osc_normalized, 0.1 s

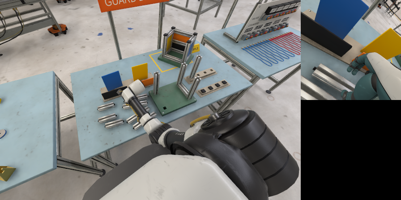R 557 -255 62, 0 0 -100, 95 -31 0, 44, tips 15 18 124, 23 76 125, 7 77 125, -10 40 66, -22 39 60. Base. Head -35 55. Camera 51 -44 766, 47 -33 -82, -57 -82 0

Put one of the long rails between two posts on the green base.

[0.000, 0.000, -0.047, 0.000, 0.000, 0.000, 0.08, 0.000, 0.000, 0.000, 0.000, 0.000, 0.000, 0.000, 0.000, 0.000, 0.000, 0.000, 0.000, 0.000, 0.000, 0.000, 0.000, 0.000, 0.000, 0.000, 0.000]
